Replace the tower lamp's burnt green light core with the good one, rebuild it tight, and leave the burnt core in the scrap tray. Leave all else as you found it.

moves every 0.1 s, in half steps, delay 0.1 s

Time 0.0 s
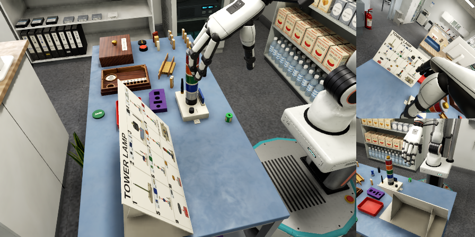C546 R532597395500600499403500474136t521485675i530648677m506649678r482650673l460647646e664545422

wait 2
Ri501500500m501500500r500485502l500497502
Ri503500500m502500500r501441491l502469509
Ri503500500m503500500r502416458l509424494
Rr503430425l510414454
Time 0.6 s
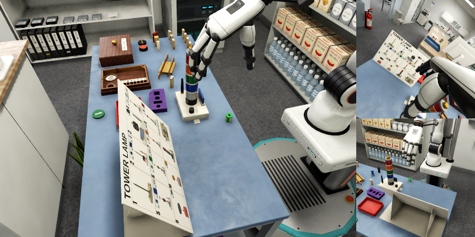C546 R532597395500600499403500474136t521485675i533648677m508649678r483588661l464608655e664545422

Rr502470440l506446436
Rr501494471l501487452
R500500500i501500500r501500495l500502479
Ri501498501r501500493l501501492
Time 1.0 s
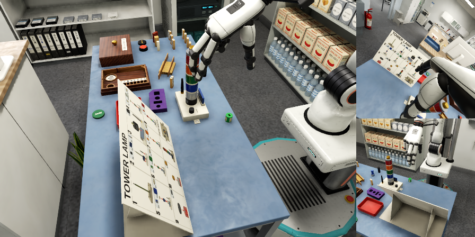C546 R532597394500600500403500474136t521484675i533648677m509649678r485557600l469555589e664545422

R487496512500504500500t500506501i500491501m500494500l501500495
R465492532500512500500t500511502i500486501m500488500
R442488549500518500500t500512501i500488500m500488500
R430486558500522500500t500513500i500490499m500488500
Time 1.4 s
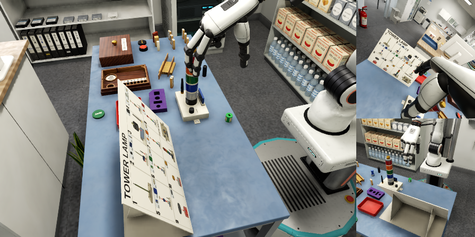C546 R525595401500600499402500482120t521495677i534634678m509638678r486557594l470555585e658544421

R426486563500526500500t500510500i500489500m500488500
R424484564502526501500t500511500i500488500m500488500
R433486556502522501500t500512500i500487500m500488500
R446488544501518503500t500510500i500488500m500488500
